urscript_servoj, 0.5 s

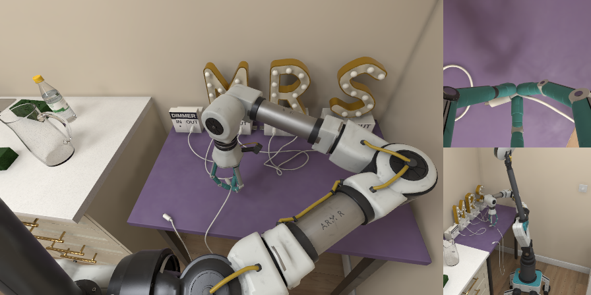R joints 117 66 -89 125 -78 97 86, 426 -219 67, 1 2 -100, -90 44 0, 3, tips 0 -8 198, 5 3 198, -9 5 199. Torso joints 177. Base. Camera 6 -275 696, 68 11 -72, 2 -99 -13
servoj([2.0395, 1.1543, -1.5476, 2.1776, -1.3649, 1.6870, 1.4979])
rq_move(251)
set_thumb([0.000, -0.008, 0.198])
set_index([0.005, 0.003, 0.198])
set_middle([-0.009, 0.005, 0.199])
set_torso([0.177])
set_base([0.000, 0.000, 0.0000])

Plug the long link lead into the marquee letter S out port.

servoj([1.9982, 1.4123, -1.5140, 1.9995, -1.4517, 1.7458, 1.2186])
rq_move(255)
set_thumb([0.000, -0.002, 0.197])
set_index([0.000, 0.000, 0.196])
set_middle([0.000, -0.001, 0.196])
set_base([0.000, 0.000, -0.0002])
